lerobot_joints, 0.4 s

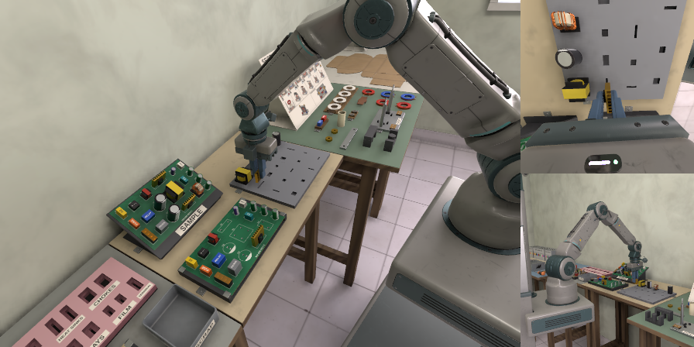R joints -25 42 -13 93 12 46 82, 595 155 863, 1 0 -100, -96 -27 -1, 13. Torso joints 493. Base. Camera 99 608 1398, 57 -53 -63, -73 -68 -9
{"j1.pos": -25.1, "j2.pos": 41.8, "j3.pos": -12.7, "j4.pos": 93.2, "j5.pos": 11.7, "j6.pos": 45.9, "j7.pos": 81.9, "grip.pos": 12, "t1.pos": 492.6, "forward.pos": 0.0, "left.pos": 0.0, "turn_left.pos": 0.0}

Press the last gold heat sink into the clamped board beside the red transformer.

{"j1.pos": -23.9, "j2.pos": 39.6, "j3.pos": -6.6, "j4.pos": 91.7, "j5.pos": 5.2, "j6.pos": 48.9, "j7.pos": 62.5, "grip.pos": 0, "t1.pos": 492.5, "forward.pos": 0.0, "left.pos": 0.0, "turn_left.pos": 0.0}
